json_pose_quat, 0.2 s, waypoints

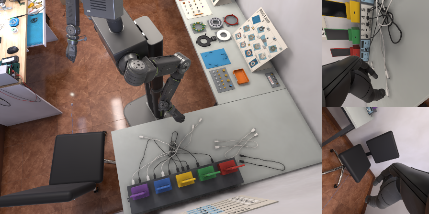R 335 -341 1039, 39 -18 -90, 42 91 1, 15, tips 13 20 105, 13 59 105, 6 37 62, -8 34 55, -18 33 50. L -138 372 866, -67 14 -73, -21 -98 1, 16, tips 13 -20 104, 13 -59 105, 5 -36 62, -8 -34 55, -18 -32 50. Base. Camera 199 667 2103, -18 -33 -93, -86 50 -1
{"right": {"position": [0.335, -0.341, 1.039], "rotation": [0.216, 0.212, 0.952, -0.045], "gripper": 0.015, "thumb": [0.013, 0.020, 0.105], "index": [0.013, 0.059, 0.105], "middle": [0.006, 0.037, 0.062], "ring": [-0.008, 0.034, 0.055], "little": [-0.018, 0.033, 0.050]}, "left": {"position": [-0.138, 0.372, 0.866], "rotation": [0.036, -0.924, 0.097, 0.368], "gripper": 0.016, "thumb": [0.013, -0.020, 0.104], "index": [0.013, -0.059, 0.105], "middle": [0.005, -0.036, 0.062], "ring": [-0.008, -0.034, 0.055], "little": [-0.018, -0.032, 0.050]}, "base": [0.000, 0.000, 0.000]}

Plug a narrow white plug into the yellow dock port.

{"right": {"rotation": [0.215, 0.211, 0.952, -0.046], "middle": [0.006, 0.036, 0.061], "little": [-0.018, 0.033, 0.049]}, "left": {"position": [-0.198, 0.408, 0.861], "rotation": [0.002, -0.927, 0.012, 0.375], "thumb": [0.012, -0.020, 0.104], "index": [0.013, -0.059, 0.106], "middle": [0.005, -0.037, 0.062]}}
